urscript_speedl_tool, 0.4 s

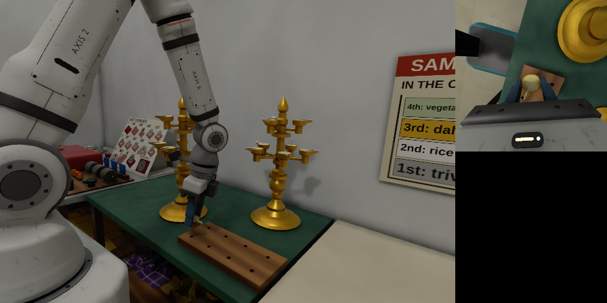R -82 297 591, -19 98 5, 29 0 96, 38. Camera 369, 1 20 98, 100 -3 0

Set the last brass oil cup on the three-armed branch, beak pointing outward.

speedl(in_tool([-0.020, 0.079, -0.185, -0.30, 0.03, 1.42]), a=5)
rq_move(193)
